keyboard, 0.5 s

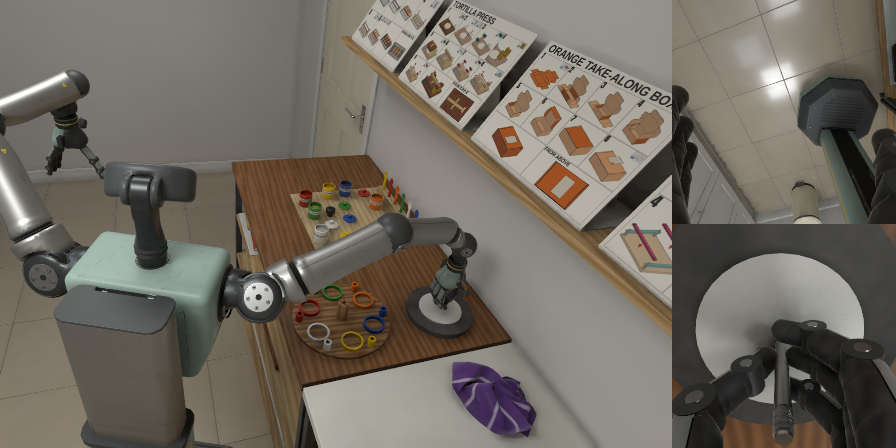R 471 1048 1096, -3 100 -1, -95 -3 -32, 4, tips 0 -13 146, 23 1 144, 0 8 146, -23 -2 143. L -691 785 1249, 0 100 0, 100 0 -9, 126, tips 0 76 145, 23 -74 147, 0 -74 147, -23 -74 147. Base. Camera 1104, 7 58 81, 99 -12 0

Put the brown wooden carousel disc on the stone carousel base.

R> d2 r1 w1 z4 thumb 0 -18 7 index 0 1 0 middle 0 11 3 ring 0 1 0
